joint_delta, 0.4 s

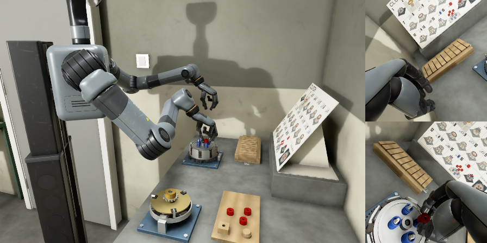R joints 36 15 -59 99 1 -100 86, 533 23 116, 0 0 -100, 94 -35 0, 17, tips 17 30 123, 25 63 124, 6 64 124, -14 43 56. L joints 29 54 -23 104 60 -68 4, 625 255 204, 0 1 -100, -86 51 0, 13, tips 17 -32 124, 25 -62 124, 6 -61 124, -13 -40 66. Torso joints 715. Base. Camera 194 -963 524, 22 93 -30, 97 -23 -1

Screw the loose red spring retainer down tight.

R502499504505501493497502t501499500i500501500m500501500r500499501 L500500500500500500500501t500500500i500500500m500500500r500500500 B500500500
